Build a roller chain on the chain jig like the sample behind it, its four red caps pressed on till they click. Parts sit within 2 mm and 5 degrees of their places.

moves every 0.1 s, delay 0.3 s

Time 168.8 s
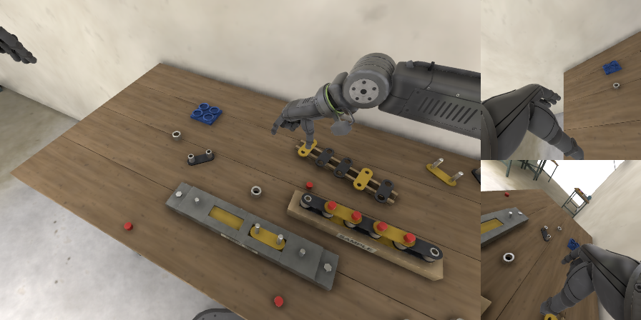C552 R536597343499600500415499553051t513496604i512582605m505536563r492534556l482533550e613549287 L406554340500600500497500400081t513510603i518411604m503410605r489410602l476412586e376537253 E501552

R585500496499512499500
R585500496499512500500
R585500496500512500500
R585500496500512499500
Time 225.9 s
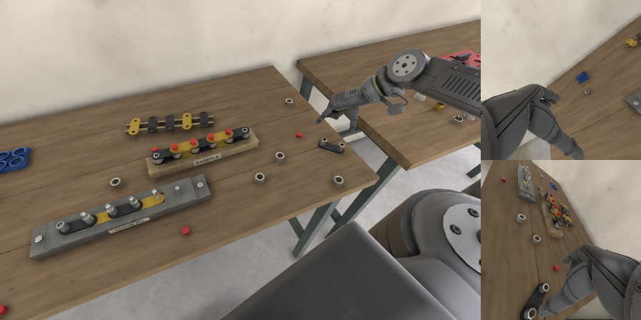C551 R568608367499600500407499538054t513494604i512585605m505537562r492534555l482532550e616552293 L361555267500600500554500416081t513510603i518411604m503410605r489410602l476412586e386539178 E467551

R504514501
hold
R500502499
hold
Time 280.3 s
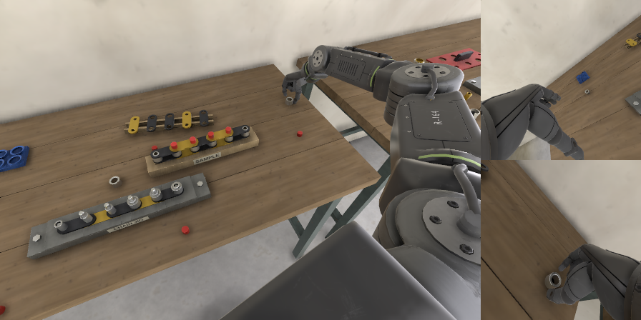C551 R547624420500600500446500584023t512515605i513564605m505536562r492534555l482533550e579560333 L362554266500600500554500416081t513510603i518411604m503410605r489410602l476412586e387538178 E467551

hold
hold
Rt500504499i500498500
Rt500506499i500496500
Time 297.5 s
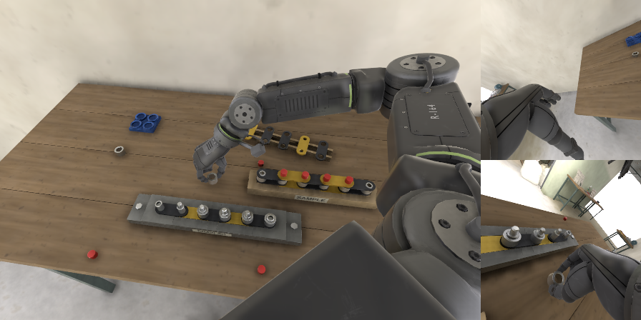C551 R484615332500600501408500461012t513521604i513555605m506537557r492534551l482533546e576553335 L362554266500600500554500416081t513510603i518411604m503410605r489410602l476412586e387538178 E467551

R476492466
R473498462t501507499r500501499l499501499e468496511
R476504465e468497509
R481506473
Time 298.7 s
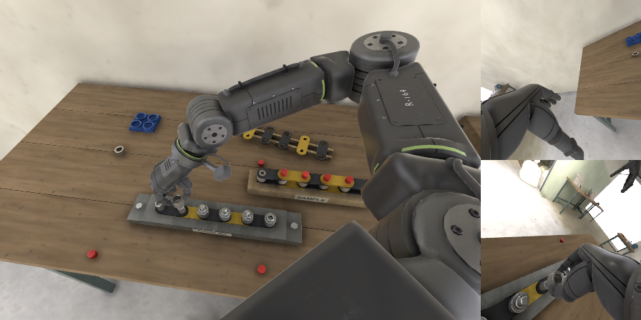C551 R469608311500600500408500461012t513521604i513555605m506537554r492535549l482535544e561550340 L362554266500600500554500416081t513510603i518411604m503410605r489410602l476412586e387538178 E467551

hold
R501501500500500499500
R501502501501500498500
R501506501
R501508500
R501510499
R501511499
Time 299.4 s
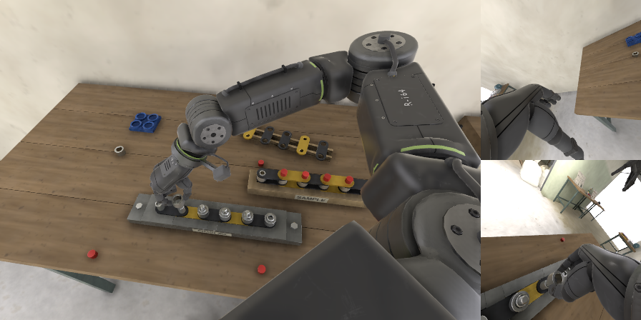C551 R469609312502600501408502461012t513521604i513555605m506537554r492535549l482535544e560550340 L362554266500600500554500416081t513510603i518411604m503410605r489410602l476412586e387538178 E467551

R501513500
R501515500
R501516499
R501515499
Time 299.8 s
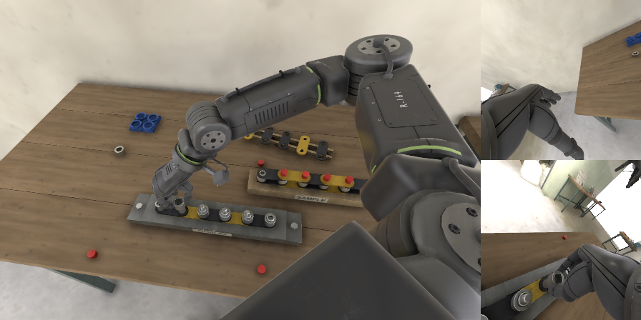C551 R469613312502600501408502461012t513521604i513555605m506537554r492535549l482535544e559552340 L362554266500600500554500416081t513510603i518411604m503410605r489410602l476412586e387538178 E467551

R501510499
hold
hold
hold
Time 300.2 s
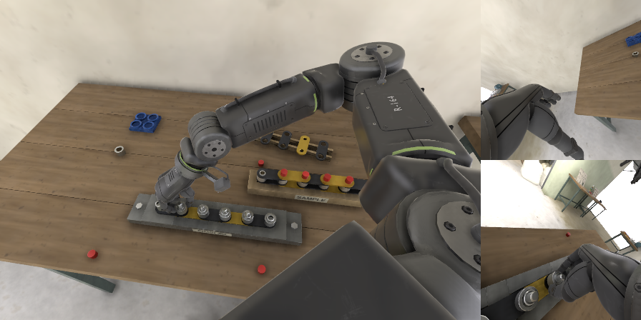C551 R469619312502600501408502461012t513521604i513555605m506537554r492535549l482535544e559555340 L362554266500600500554500416081t513510603i518411604m503410605r489410602l476412586e387538178 E467551

R501501500t500504499i500497499
Rt500501500i500499500
Rt500499500i500501500
R501499500t500498500i500502500
Rt500497500i500502500
R501496499t500497500i500503500
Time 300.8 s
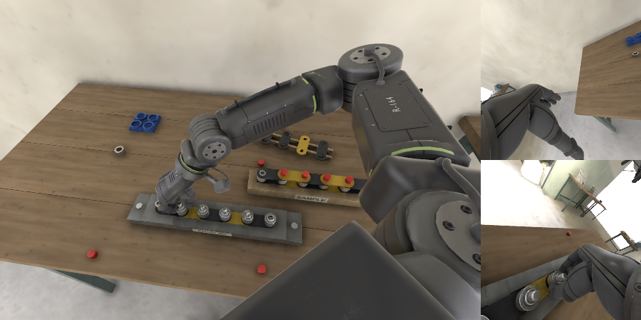C551 R469619312502600501408502461014t513520605i513556605m506537554r492535549l482535544e558555340 L362554266500600500554500416081t513510603i518411604m503410605r489410602l476412586e387538178 E467551

R501489499t500495500i500506500m500500503r500500502l500500501
R500482500i500506500m500500505
R495477506500501500500m500500505r500497503l501498503
R486477514500503500500t500499500m500500504r500498503l500499503e490485503
R471481527500510500500m500500503r500499503
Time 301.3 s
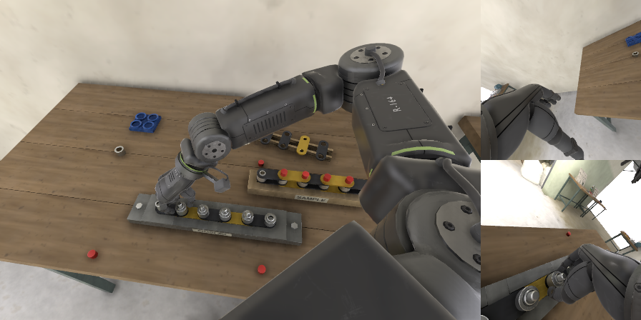C551 R469617312502600501408502461020t513516605i513561605m506537556r492535550l481535544e559554340 L362554266500600500554500416081t513510603i518411604m503410605r489410602l476412586e387538178 E467551

R458486539500518500500r500500502l500500501
R448491548500525501500r500500502l501500501
R443494553500529501500r500501502l501499502
R441497555500531502500r500500501l500500501e450500499
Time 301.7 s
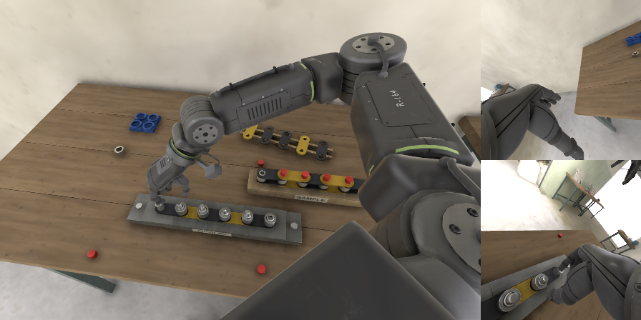C551 R464611316502600501407502464023t513514605i513564605m506537561r492533553l481533547e556551341 L362554266500600500554500416081t513510603i518411604m503410605r489410602l476412586e387538178 E467551

R440500555501532502500r500500501l500500501e445500496
R442504554501532502500l500500501e442502492
R444508552502531502500
R450514548502528502500
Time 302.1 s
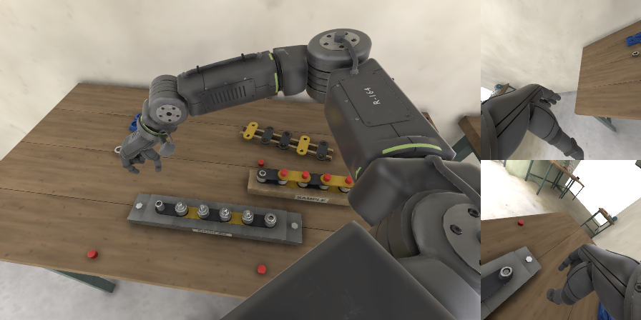C551 R446608333502600499400502495024t513514605i513564605m506537562r492534555l482533549e541550341 L362554266500600500554500416081t513510603i518411604m503410605r489410602l476412586e387538178 E467551

R456518542502524502500
R465521533501517501500
R474519525501511501500
R485516515
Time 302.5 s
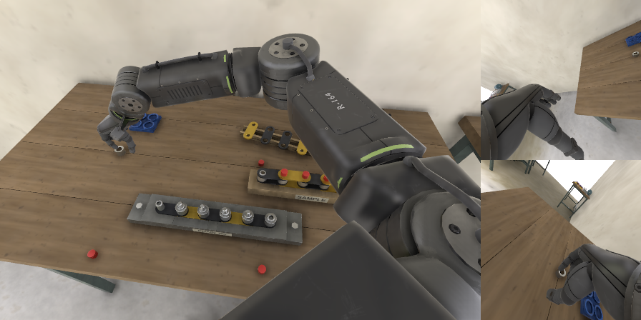C551 R424611353501600499406501534024t513514605i513564605m506537562r492533556l482533550e517553336 L362554266500600500554500416081t513510603i518411604m503410605r489410602l476412586e387538178 E467551

R494512508
R499507502
hold
hold
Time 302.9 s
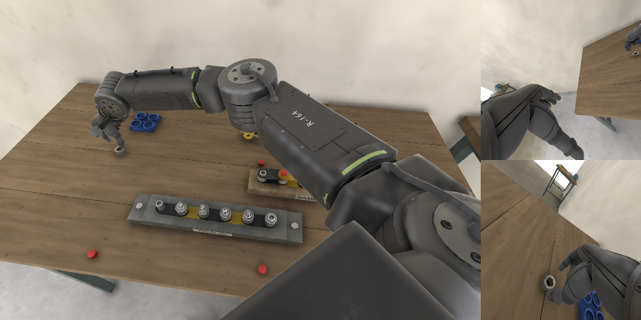C551 R415618361501600499411501545024t513514605i513564605m506537562r492533556l482533550e507559330 L362554266500600500554500416081t513510603i518411604m503410605r489410602l476412586e387538178 E467551

hold
hold
hold
hold
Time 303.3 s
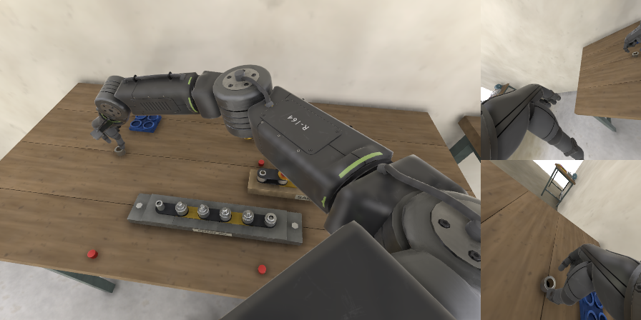C551 R415619362500600500411500546024t513514605i513564605m506537562r492533556l482533550e506560330 L362554266500600500554500416081t513510603i518411604m503410605r489410602l476412586e387538178 E467551

hold
hold
R502499500
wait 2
R504507499
R504514499
R504518499
R503515499
R502510499
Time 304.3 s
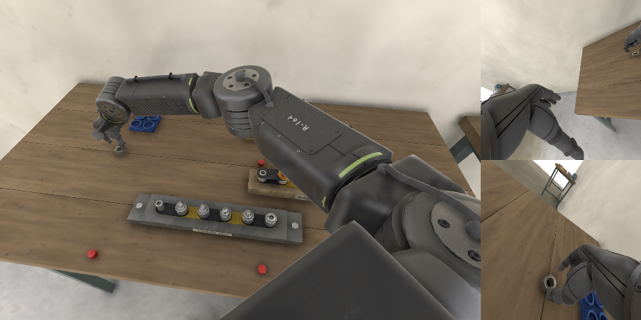C551 R415621362500600500411500546024t513514605i513564605m506537562r492533556l482533550e507561330 L362554266500600500554500416081t513510603i518411604m503410605r489410602l476412586e387538178 E467551

hold
hold
hold
Rt500503500i500498500
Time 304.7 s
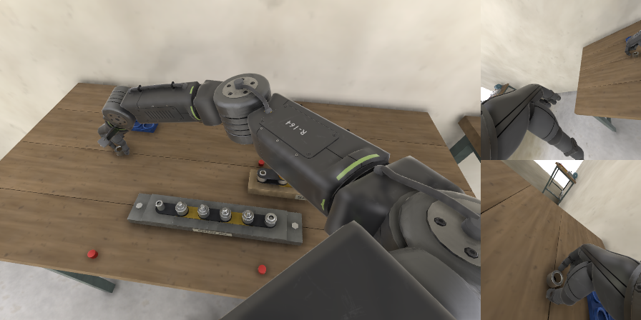C551 R416625362500600500411500546024t513514605i513564605m506537562r492533556l482533550e506563329 L362554266500600500554500416081t513510603i518411604m503410605r489410602l476412586e387538178 E467551

Rt500505500i500496500
Rt500505500i500496500
Rt500505500i500496500
Rt500504500i500496500
Rt500504500i500496500
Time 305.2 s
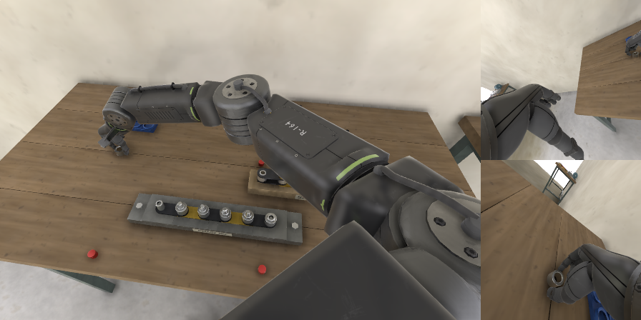C551 R416626362500600500411500546018t513518605i513561605m506537562r492533556l482533550e506563329 L362554266500600500554500416081t513510603i518411604m503410605r489410602l476412586e387538178 E467551

Rt500504500i500496500
Rt499500500i500498500
Rt500504499i500496499
Rt501508498i501493498m500500497r500500498l500500498
R502498499l501500498
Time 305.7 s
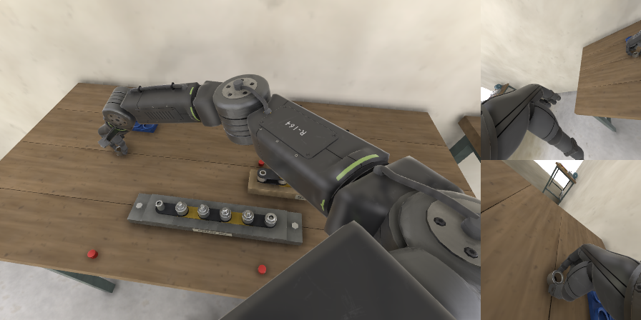C551 R416625362500600500411500546012t513522605i513557605m506537562r492533556l482533550e506563329 L362554266500600500554500416081t513510603i518411604m503410605r489410602l476412586e387538178 E467551

R503492498t501508498i501493498r500500497e502492501
R506483495m500500497l501500498
R512471487500499500500r500500498
R519462479500497500500m500500497r500500498l500500498
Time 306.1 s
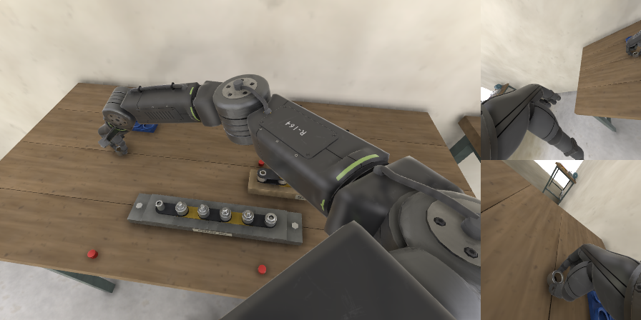C551 R416625362500600500411500546011t513523604i513556605m506537559r492533554l482533548e507563330 L362554266500600500554500416081t513510603i518411604m503410605r489410602l476412586e387538178 E467551

R524459474500496500500
R526461471500496500500m500500498r500500498l500500498
R528468469500496500500e532475512 Le500499501
R531475466500496500500e531478510
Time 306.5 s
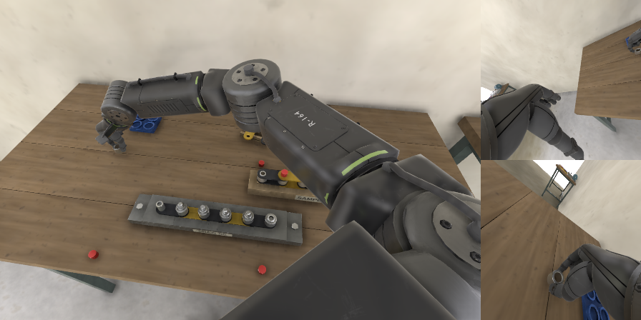C551 R420616357500600500410500544011t513523604i513556605m506537556r492533551l483533546e515555335 L362555266500600500554500416081t513510603i518411604m503410605r489410602l476412586e387538177 E467551

R534483462499496500500e534484509
R538488457499495499500r500501499l500501500e532487507
R544494450499494499500e534493506
R549499445499494499500e537495505
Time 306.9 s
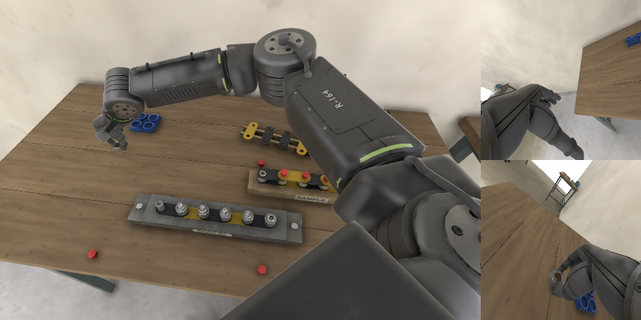C551 R429606347499600501408499540011t513523604i513556605m506537555r492533550l482533545e527547339 L362555266500600500554500416081t513510603i518411604m503410605r489410602l476412586e387538177 E467551

R550503443499494500500e536499504
R548506445499494500500t500507498r499501499l500501499
R540508455
R530509467499497499500
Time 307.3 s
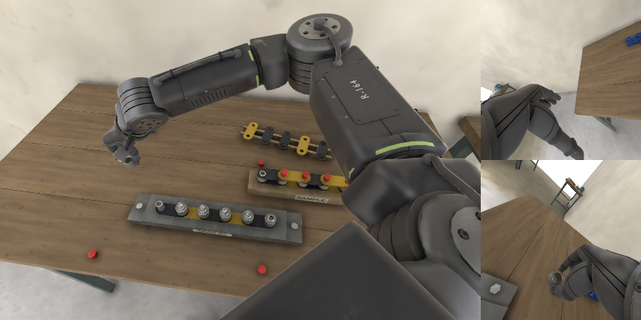C551 R443604330499600501406499534011t513523604i513556605m506537554r492534549l482534545e539544341 L362554266500600500554500416081t513510603i518411604m503410605r489410602l476412586e387538178 E467551

R518508480
R509508490
R504505496
hold
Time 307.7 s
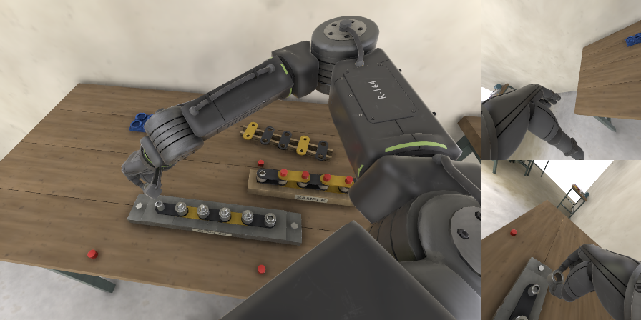C551 R456607316499600500404499529011t513523604i513556605m506537554r491535548l482535544e545547341 L362554266500600500554500416081t513510603i518411604m503410605r489410602l476412586e387538178 E467551

hold
hold
hold
hold
